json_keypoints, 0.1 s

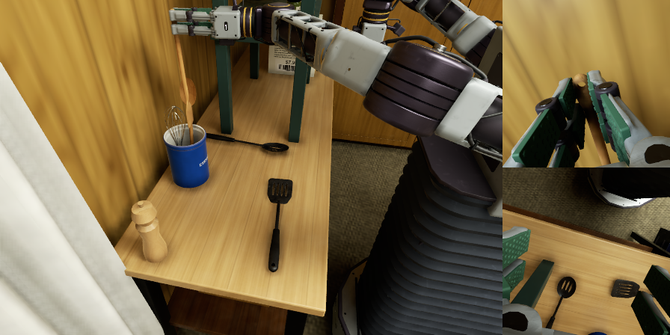R 384 -194 1144, 0 0 -100, 0 100 0, 112. L 841 -22 1308, 99 10 -1, 10 -99 -5, 15. Camera 510 714 1514, 16 -75 -64, -98 -21 0
{"right": {"points": [384.3, -194.5, 1264.5, 384.0, -260.4, 1144.4, 384.2, -128.5, 1144.5]}, "left": {"points": [721.8, -34.0, 1310.1, 843.0, -39.2, 1307.5, 839.3, -4.1, 1309.2]}}

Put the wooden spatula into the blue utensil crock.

{"right": {"points": [384.5, -194.6, 1264.3, 384.3, -260.6, 1144.3, 384.5, -128.6, 1144.3]}, "left": {"points": [756.3, -30.2, 1303.1, 876.7, -28.1, 1300.0, 874.7, -8.3, 1301.0]}}
